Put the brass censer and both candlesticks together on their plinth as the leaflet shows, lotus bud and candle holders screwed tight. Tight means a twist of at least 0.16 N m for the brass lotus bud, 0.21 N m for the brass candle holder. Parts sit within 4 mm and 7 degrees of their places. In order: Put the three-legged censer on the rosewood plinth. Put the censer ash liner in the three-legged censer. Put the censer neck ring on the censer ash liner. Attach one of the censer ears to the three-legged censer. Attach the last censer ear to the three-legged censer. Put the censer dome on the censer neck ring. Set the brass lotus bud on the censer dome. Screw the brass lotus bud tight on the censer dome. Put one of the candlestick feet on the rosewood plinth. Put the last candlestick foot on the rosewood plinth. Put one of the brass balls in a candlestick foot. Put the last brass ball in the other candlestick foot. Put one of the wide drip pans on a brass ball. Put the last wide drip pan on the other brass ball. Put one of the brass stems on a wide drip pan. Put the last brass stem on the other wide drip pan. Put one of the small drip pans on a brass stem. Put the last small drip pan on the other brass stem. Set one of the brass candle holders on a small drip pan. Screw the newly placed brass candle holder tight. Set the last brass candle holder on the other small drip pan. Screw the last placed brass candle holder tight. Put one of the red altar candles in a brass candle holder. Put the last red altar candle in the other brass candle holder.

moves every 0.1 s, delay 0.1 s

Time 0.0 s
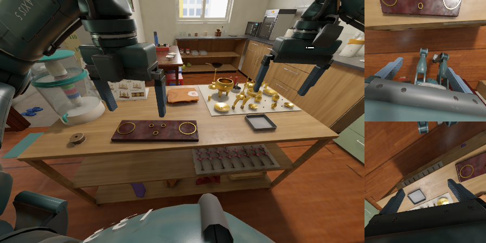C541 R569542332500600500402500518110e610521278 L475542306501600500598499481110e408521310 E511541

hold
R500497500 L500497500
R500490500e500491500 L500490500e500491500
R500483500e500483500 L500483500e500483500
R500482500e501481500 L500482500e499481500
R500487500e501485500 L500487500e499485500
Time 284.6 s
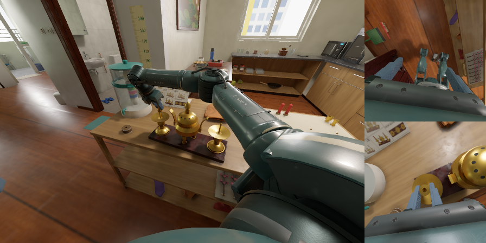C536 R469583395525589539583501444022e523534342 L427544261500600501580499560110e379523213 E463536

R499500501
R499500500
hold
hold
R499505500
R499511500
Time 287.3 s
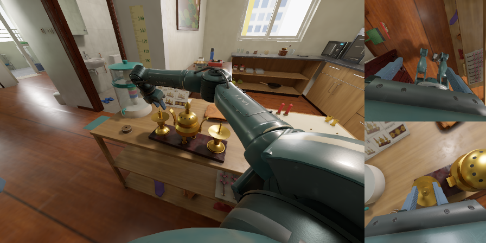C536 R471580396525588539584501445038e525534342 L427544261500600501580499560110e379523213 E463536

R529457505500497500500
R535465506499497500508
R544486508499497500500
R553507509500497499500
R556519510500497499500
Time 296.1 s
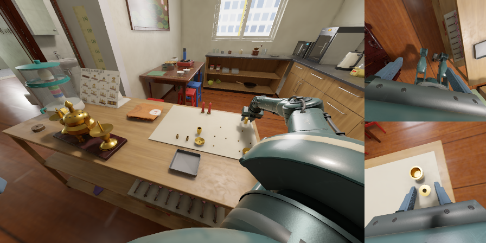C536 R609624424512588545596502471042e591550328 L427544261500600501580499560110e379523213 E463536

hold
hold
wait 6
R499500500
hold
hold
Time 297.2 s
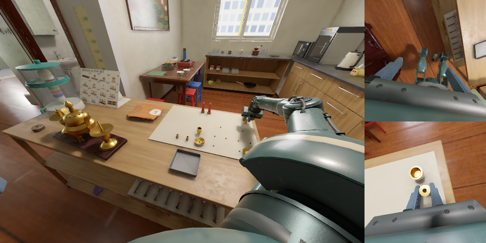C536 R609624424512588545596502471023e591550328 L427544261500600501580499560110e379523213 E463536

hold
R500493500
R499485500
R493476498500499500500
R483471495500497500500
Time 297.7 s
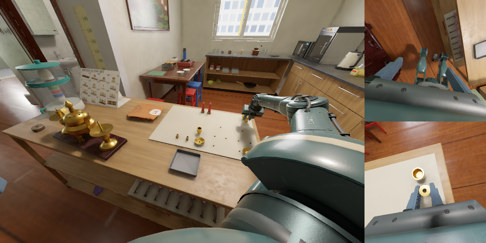C536 R608619423512588545596502471023e592548328 L427544261500600501580499560110e379523213 E463536

R467475491500495500500
R451483487499493500500
R444488485499491500500
R443490485500491501500
R443491484500491501500
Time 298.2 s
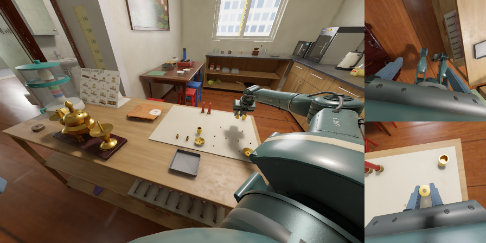C536 R582607416506588547599501485023e601544319 L427544261500600501580499560110e379523213 E463536

R443490484500491500500
R443490484500491500500
R443491485499491501500
R444491485499492501500
R443490484500492500500
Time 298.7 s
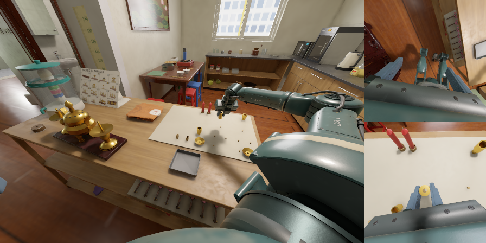C536 R554602408499588547600501500023e600544321 L427544261500600501580499560110e379523213 E463536

R444490484500491500500e486497515
R444490484500491500500e482495516 Le500499499
R443490485500491500500e479495518
R443489485500491500500
R444490484499491500500
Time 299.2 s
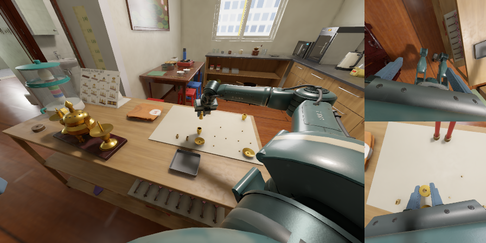C536 R523596399491588547599501517023e591542329 L427545261500600501580499560110e379523213 E463536

R444490484500492500500
R444490484500492501500
R444490484500491501500e467494516
R444490484500491500500e462492516
R444489484500491500500e460492514
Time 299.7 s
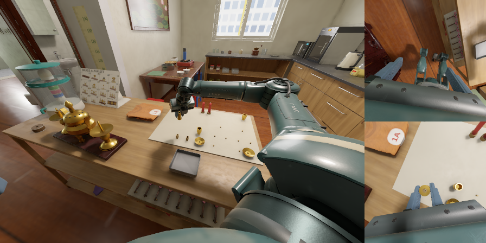C536 R491591389484588545594501533023e574540339 L427544261500600501580499560110e379523213 E463536

R444490483500491500500
R444490484500491500500
R444489484500491501500
R444489484500492501500
R444489484500492500500
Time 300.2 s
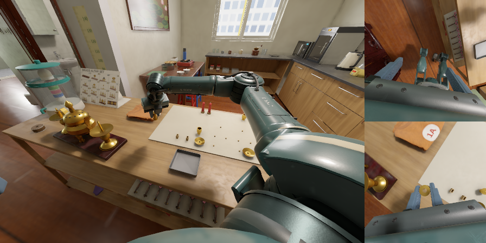C536 R460585379476588541587501548023e550537345 L427544261500600501580499560110e379523213 E463536

R443489484501491500500e452492497
R444489484501491501500
R444489484500491501500
R444490483500491500500
R445490484501492500500
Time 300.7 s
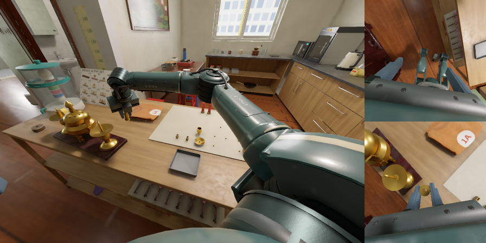C536 R429579370470588536578501562023e523534342 L427544261500600501580499560110e379523213 E463536

R446490484500492501500
R451491486500492501500
R464493490501494501500
R478495494501497501500
R490497498
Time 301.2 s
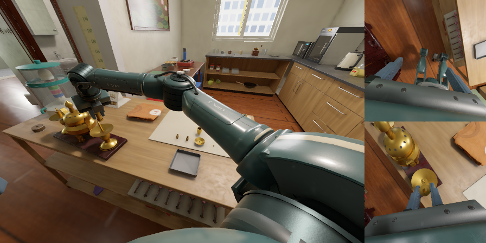C536 R404575362465588531569501572023e498534330 L427545261500600501580499560110e379523213 E463536

hold
hold
hold
hold
R493502506
R488505511
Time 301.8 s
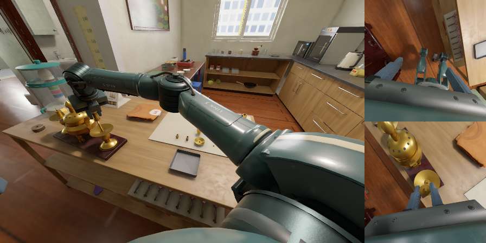C536 R403575361465588531569502573023e495534328 L427544261500600501580499560110e379523213 E463536

R489509509
R493510506501500500500
R497506503
hold
hold
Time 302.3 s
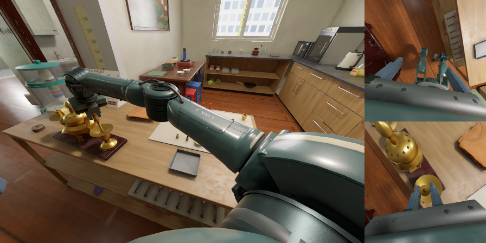C536 R398579365465588532569501573023e487537321 L427544261500600501580499560110e379523213 E463536

hold
R500501500
R500503500
R500505500
R500506500
R500507500
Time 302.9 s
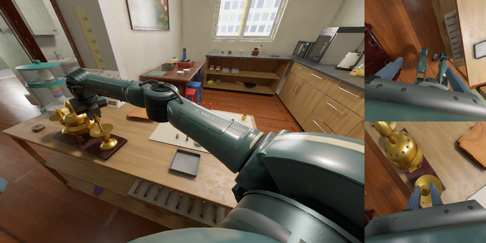C536 R398580365465588532569501573023e487537321 L427544261500600501580499560110e379523213 E463536

R500507500
R500507500
R500506500
R500505500
hold
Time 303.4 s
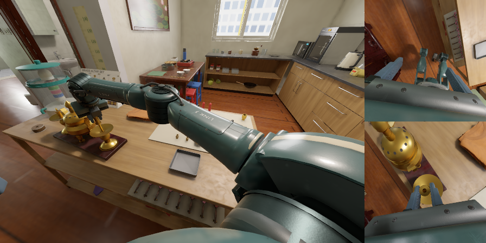C536 R398583366465588532569501573023e488539322 L427544261500600501580499560110e379523213 E463536

hold
R501503500
R501501500
hold
R501501500
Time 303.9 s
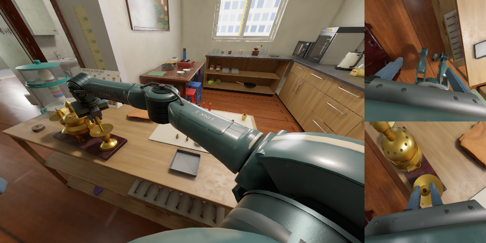C536 R398583365465588532569501573023e488539322 L427545261500600501580499560110e379523213 E463536

hold
R501499500
hold
hold
hold
